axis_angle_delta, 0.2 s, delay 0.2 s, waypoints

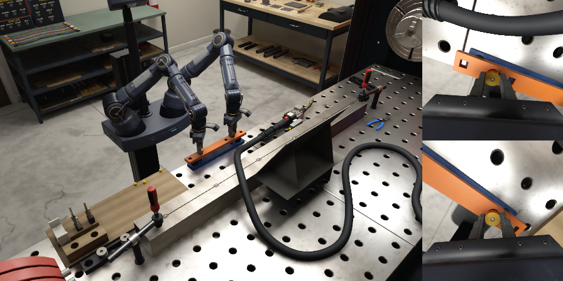R 416 39 940, 0 0 -100, 66 -75 0, 28. L 416 260 940, 0 0 -100, 29 -96 0, 28. Base. Camera 1516 -765 1988, -63 50 -59, 64 77 -2

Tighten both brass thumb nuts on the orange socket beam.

right position: 0.1 0.0 0.0; rotation: 0.11 -0.73 -0.67 0.5; gripper: 3.9
left position: -0.1 0.1 -0.1; rotation: 0.15 0.30 0.94 0.2; gripper: 3.9
base: 0.0 0.0 0.0
